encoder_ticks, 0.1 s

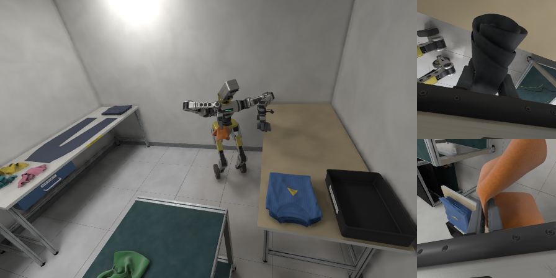R joints 138 41 -110 115 -89 79 -13, 467 -159 1066, 61 -6 -79, -79 9 -61, 8. L joints 121 33 -107 76 -67 95 110, 514 195 1017, 5 -1 -100, 94 -35 5, 35. Torso joints 299. Base. Camera 1916 -457 1913, -84 10 -54, 20 97 -13
3621,2517,801,3354,1035,2945,1903,8,3426,2424,832,2913,1288,3124,3303,35,299,0,0,2048

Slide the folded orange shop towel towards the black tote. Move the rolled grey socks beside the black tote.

3621,2517,801,3354,1035,2945,1905,6,3426,2424,832,2913,1288,3124,3302,35,299,0,0,2034
